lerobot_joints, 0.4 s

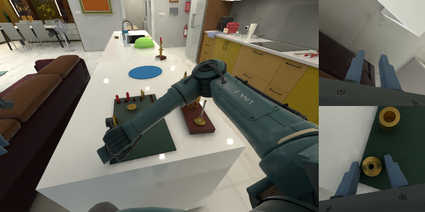R joints 93 13 -115 110 -129 63 91, 441 26 27, 47 17 -87, 34 -94 1, 44. L joints 101 53 -105 78 -83 85 -51, 530 361 121, 0 1 -100, -97 -25 0, 27. Torso joints 446. Base. Head -22 38. Camera 109 -32 486, 73 -29 -62, -37 -93 0
{"right_j1.pos": 93.4, "right_j2.pos": 13.2, "right_j3.pos": -115.0, "right_j4.pos": 109.7, "right_j5.pos": -128.5, "right_j6.pos": 63.2, "right_j7.pos": 91.3, "right_grip.pos": 40, "left_j1.pos": 100.9, "left_j2.pos": 52.9, "left_j3.pos": -105.4, "left_j4.pos": 78.5, "left_j5.pos": -82.6, "left_j6.pos": 85.2, "left_j7.pos": -51.1, "left_grip.pos": 24, "t1.pos": 445.7, "forward.pos": 0.0, "left.pos": 0.0, "turn_left.pos": 0.0, "pan.pos": -21.9, "tilt.pos": 38.1}

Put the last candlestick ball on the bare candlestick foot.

{"right_j1.pos": 93.3, "right_j2.pos": 13.4, "right_j3.pos": -115.0, "right_j4.pos": 109.8, "right_j5.pos": -128.9, "right_j6.pos": 63.1, "right_j7.pos": 91.5, "right_grip.pos": 1, "left_j1.pos": 100.9, "left_j2.pos": 52.9, "left_j3.pos": -105.4, "left_j4.pos": 78.5, "left_j5.pos": -82.6, "left_j6.pos": 85.2, "left_j7.pos": -51.1, "left_grip.pos": 24, "t1.pos": 445.7, "forward.pos": 0.0, "left.pos": -0.2, "turn_left.pos": 0.0, "pan.pos": -21.9, "tilt.pos": 38.1}
